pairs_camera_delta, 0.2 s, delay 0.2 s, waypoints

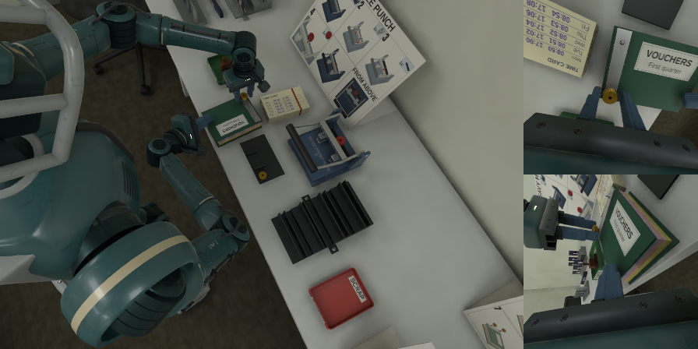R -163 -171 1020, 52 -55 66, 11 80 59, 0. L -57 -247 1049, -6 37 93, -88 42 -22, 34. Base. Camera 1745, 5 -38 -93

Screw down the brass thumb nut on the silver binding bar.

R: position x=+0 y=+2 z=+4 rotation rx=-0.3 ry=-0.5 rz=-0.1 grip=+1 | L: position x=-1 y=+0 z=+2 rotation rx=+1.7 ry=-10.1 rz=-25.5 | base forward=+0 left=+0 turn_left=+0.0
